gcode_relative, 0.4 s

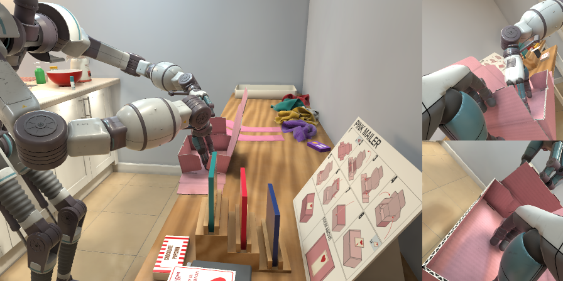R 741 10 24, 22 5 -97, -10 100 3, 71, tips 20 12 152, 29 103 154, 6 103 154. L 695 205 124, 31 -44 -84, -47 70 -54, 58, tips 22 -19 153, 30 -97 154, 6 -97 155. Base. Camera 935 -1097 476, -15 94 -32, 99 16 -1

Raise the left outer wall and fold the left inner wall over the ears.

T1 G91 G1 X0.0 Y0.0 Z0.0 A0.0 B0.0 C0.0 S69.5
T2 G91 G1 X10.4 Y1.7 Z-0.7 A3.6 B-6.6 C-15.2 S58.5
T2 M100 (index) -0.1 -0.4 1.0
